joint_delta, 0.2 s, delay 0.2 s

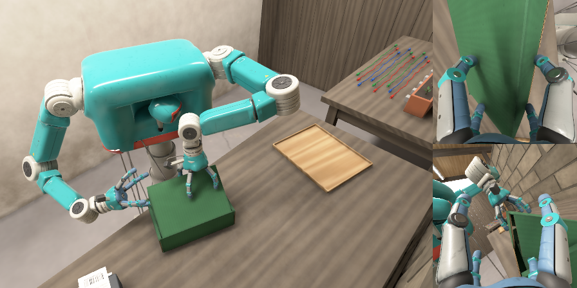R joints -7 34 -23 114 139 -52 64, 300 -116 935, 16 94 29, 28 24 -93, 126, tips 0 -73 123, 73 0 123, 0 72 124, -73 0 123. L joints 93 34 -87 123 -101 79 -24, 335 57 921, 16 0 -99, -67 -73 -11, 113, tips 0 64 123, 63 0 124, 0 -62 123, -63 0 124. Torso joints 439. Base. Camera 954 -121 1676, -69 27 -67, 38 92 -2

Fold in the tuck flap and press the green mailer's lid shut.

R499506502504501504508500t500500500i500500500m500513493r500500500 L499498496496495501500498t500497501i500500500m500499500r504500500 B500500500
